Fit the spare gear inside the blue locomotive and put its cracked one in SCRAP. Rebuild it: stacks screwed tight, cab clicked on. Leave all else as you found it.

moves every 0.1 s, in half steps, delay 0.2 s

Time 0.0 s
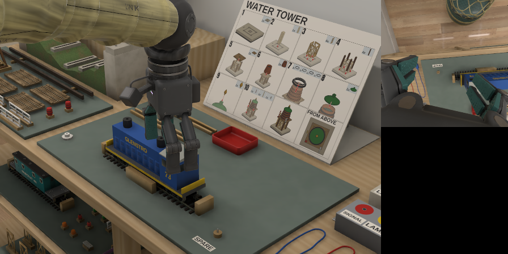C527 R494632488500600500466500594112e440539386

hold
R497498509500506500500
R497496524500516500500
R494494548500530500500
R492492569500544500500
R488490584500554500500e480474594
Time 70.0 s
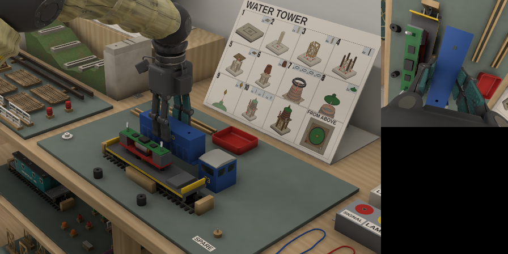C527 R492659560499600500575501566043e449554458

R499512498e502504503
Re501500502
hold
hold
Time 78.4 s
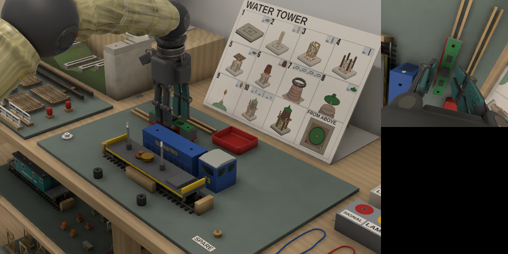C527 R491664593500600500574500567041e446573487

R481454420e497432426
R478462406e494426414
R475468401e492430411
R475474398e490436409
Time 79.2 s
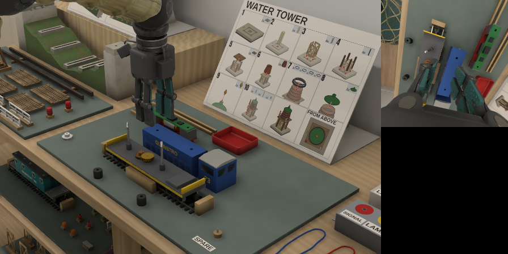C527 R482648558501600501574499567041e443547455

R491538462
R496548488
R499546498498502501500
R500532500e513514508
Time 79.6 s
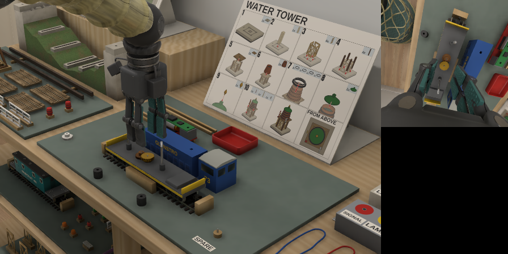C527 R479654546500600501574499567041e442541444

R500514500e508508502
hold
hold
hold
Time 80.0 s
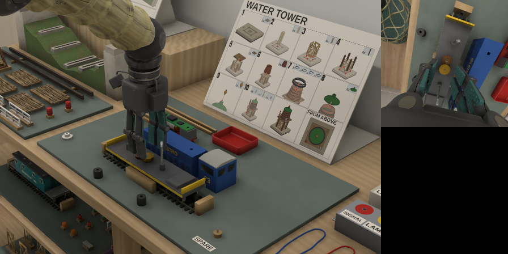C527 R479659546500600500575500566041e444544446

hold
R500518500500500500494
R500534500
R500528500
hold
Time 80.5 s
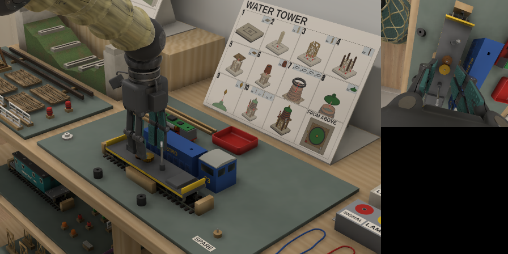C527 R479661546500600500575500566041e444544447

R500498500
hold
hold
hold
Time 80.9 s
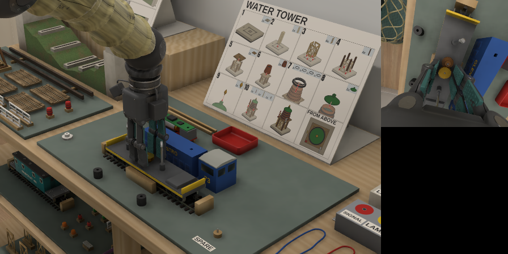C527 R479664546500600500575500566035e444545448

hold
R500500500500498500485
R500500500
hold
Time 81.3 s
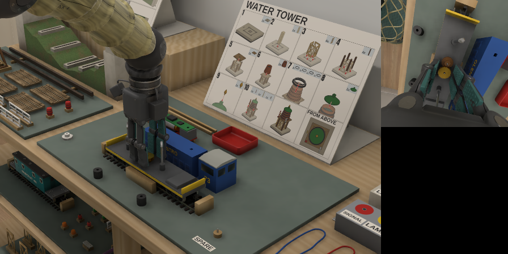C527 R479664546500600500575500567035e444545448

hold
R500488500
R500472500500500500495
R494464495e493488483
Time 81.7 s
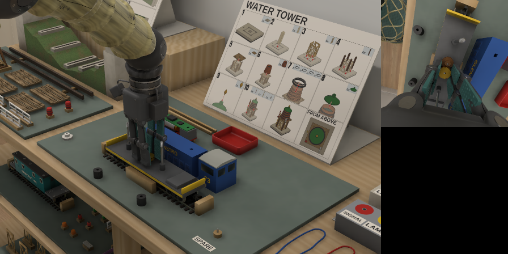C527 R479664546500600500574500567024e445545448

R484474487
R465492471
R444510454e477472467
R435526445e478474469
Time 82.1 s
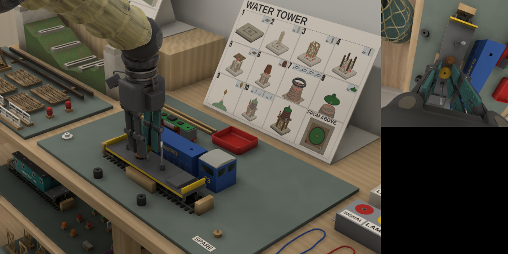C527 R477658544500600500574500567024e443543445

R440536449e482480478
R459544465e494494495
R481550484e505508511
R496546498e511514519
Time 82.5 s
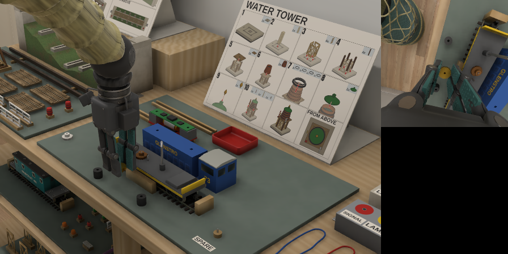C527 R464665533500600500574500567024e438537439

R501534502
R500520500
hold
hold
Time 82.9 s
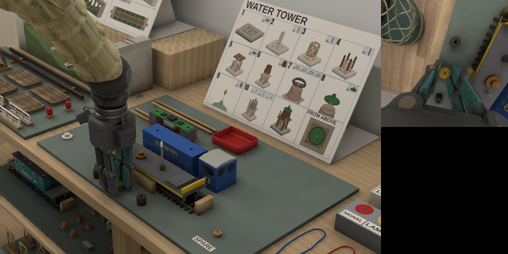C527 R463673532500600500574500567024e439539442

R500500500500502500511
hold
R498500501500500500500
hold
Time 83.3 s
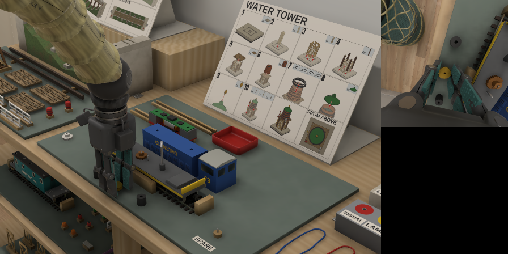C527 R463674532500600500575500566033e439539442

R500498500
R500482500
R500464500
R501456502e494488480
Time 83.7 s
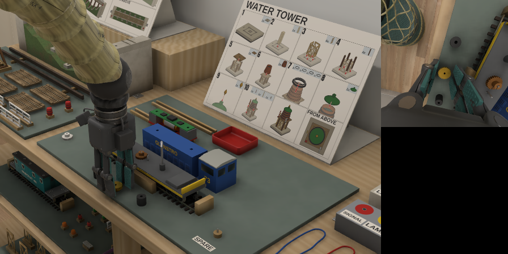C527 R463673532499600500575500567035e439539442

R506456508e497494485
R522460531e502504503
R537462553e509514523
R544470567e517524539
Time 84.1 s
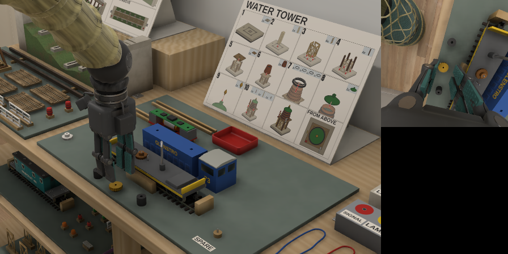C527 R464664533500600500575500567035e438537439

R547480567e519528545
R535494551e516526540
R520504532e511518526
R509506516
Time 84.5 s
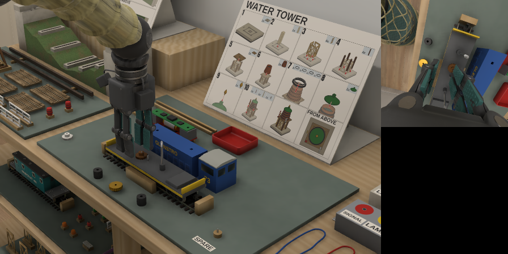C527 R474658547499600500575501567035e441541446

hold
hold
hold
R500512500500500500497
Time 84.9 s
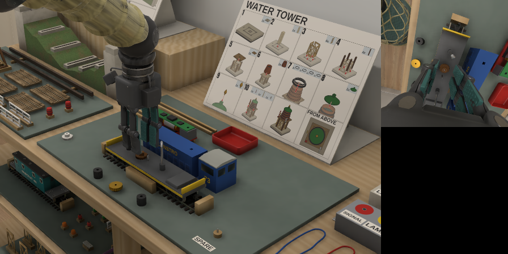C527 R475659550499600500575500567035e442544450

R500526500
R500530500
R499524498
R499514498
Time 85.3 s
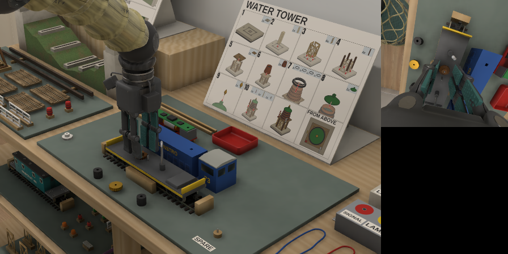C527 R475663550499600500574501567032e443545450

hold
hold
hold
R500498500500500500486
hold
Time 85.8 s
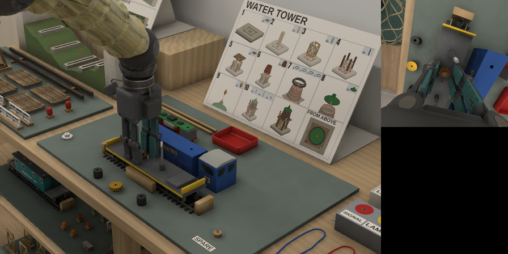C527 R475666550499600500575500567032e443546452

hold
hold
R498490501
R500472500500500500495e496492488
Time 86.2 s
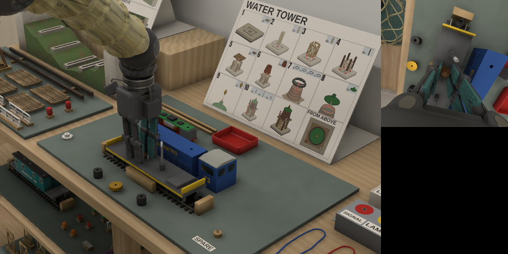C527 R475665550499600500575500567022e443546452

R507460503500486500500e506498481
R520464511500458500500e527516479
R540474523500440500500e547538487
R564484536500434500500e557556502
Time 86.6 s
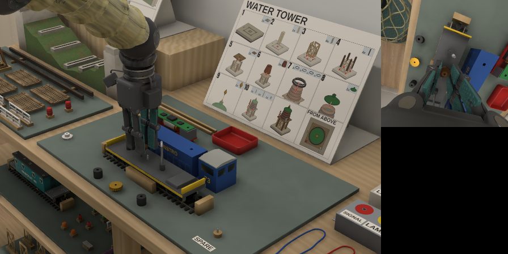C527 R476659550500600500569500573022e443545449

R580492545500434500500e560568517
R587500549500438500500e557574529
R591506551500442500500e551578538
R591510551502444499500e542580544
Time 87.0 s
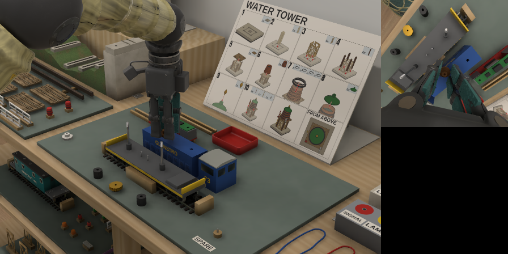C527 R491656558499600500526501596022e455556450

R590516552502444499500e534582549
R589520550501442497500e528588558
R586524550501440497500e522590560
R578530546502436499500
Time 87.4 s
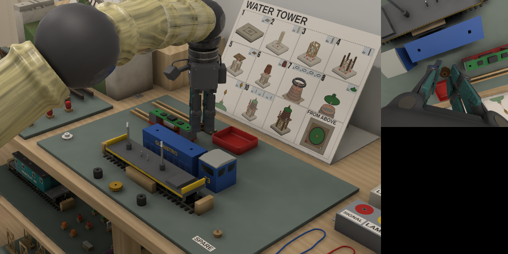C527 R510658569498600499484500599022e465574459

R561530535502438499500
R538528523501446497500
R516520513501462497500
R505510504501480497500
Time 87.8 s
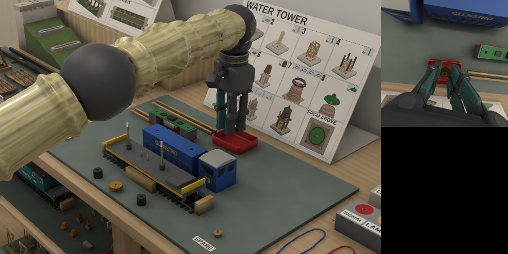C527 R526664577498600499442500582022e468593472

R501504502502492499500
hold
R498500501
hold
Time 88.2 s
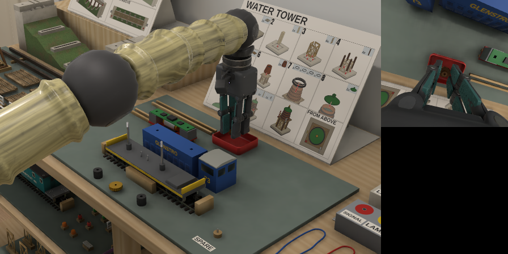C527 R527666578499600500431500573022e469596474

hold
hold
R503514505
R505526511
R504536509
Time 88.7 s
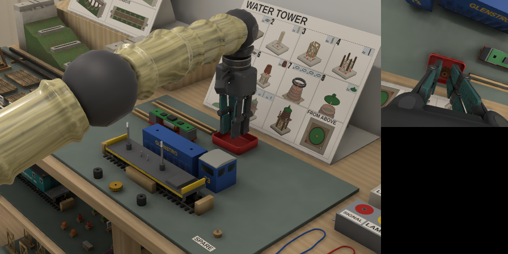C527 R527666578499600500431500573022e469596474

R499534503e507520500
R499518498
hold
hold
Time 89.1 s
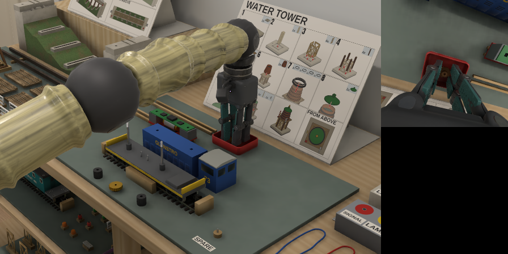C527 R527673580499600500431500573022e469601476

hold
hold
hold
R500500500500500500511
hold
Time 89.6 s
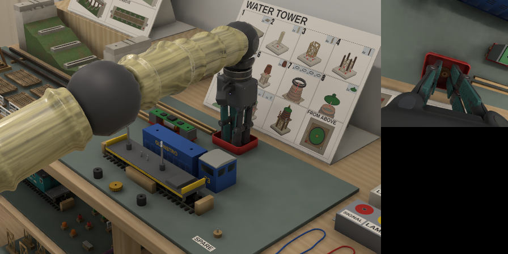C527 R528674580499600500431500573022e470601476

hold
R500500500
R500488500
R500470500
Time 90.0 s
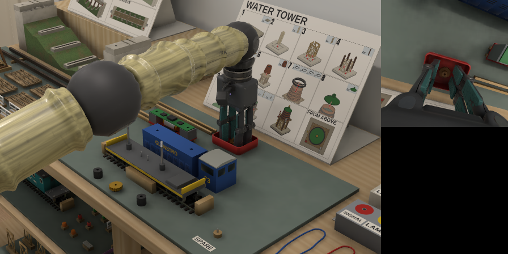C527 R528674580499600500431500573033e470601475

R491452501
R475446503
R451444503
R425444504e489440474
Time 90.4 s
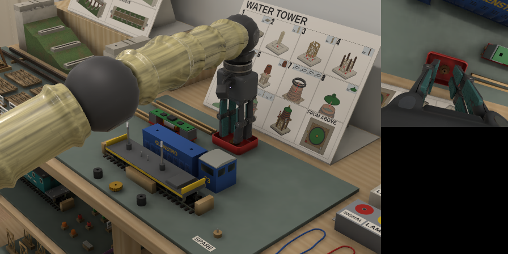C527 R527668580499600500431500573033e469598475

R407444506e485436471
R400448506e478434476
R397454506e475438481
R395458507e474444484
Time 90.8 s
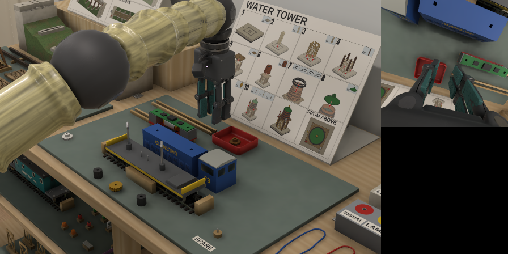C527 R512656581500600500431500573033e466585470

R395462507e474448487
R394464508e472450491
R394472505e471456493
R397480506e472462498
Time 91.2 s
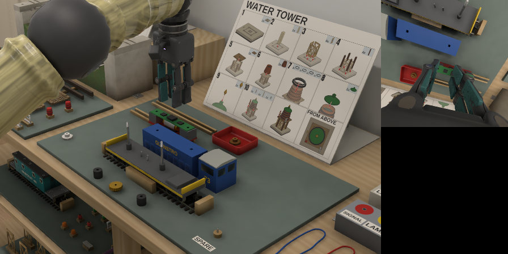C527 R490647582500600500431500573033e460572467

R417492507e478474500
R447506505
R475512503
R491508501
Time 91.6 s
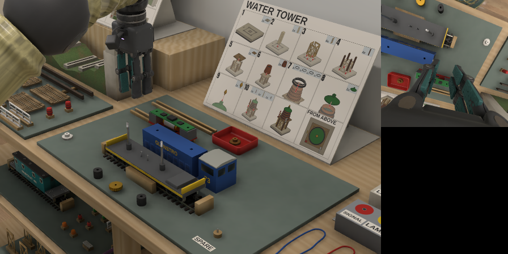C527 R469643583500600500431500573033e454564466

hold
hold
hold
R494496502500512500500
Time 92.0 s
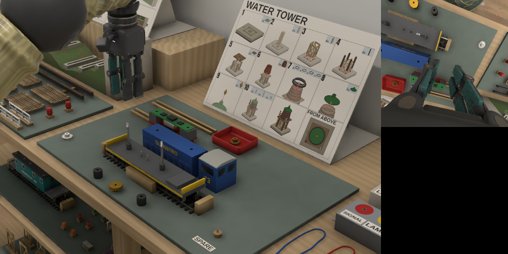C527 R465644584500600500431500573033e453563466

R482494503500526500500
R451506507500538500500
R424526509500544500500e462472519
R410544511500544500500e461478525
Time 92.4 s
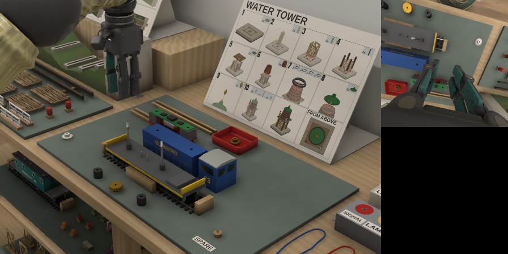C527 R462644584499600500441500581033e451561467

R410552514500540500500e458482531
R413556512500536500500e456484535
R416560512500536500500e456486538
R426560510500540500500e457490540
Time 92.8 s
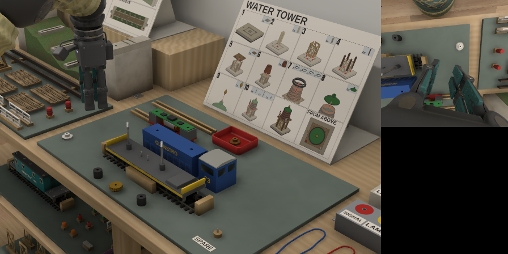C527 R444654587500600500469500595033e442556472

R440558508500540500500
R462542505501530502500e478502525
R484524501501520502500e500508510
Re508508502
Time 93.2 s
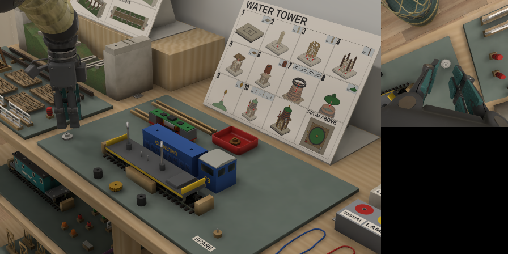C527 R429667588500600499497501600033e432554481

R500502500500502500500
hold
hold
R502514499
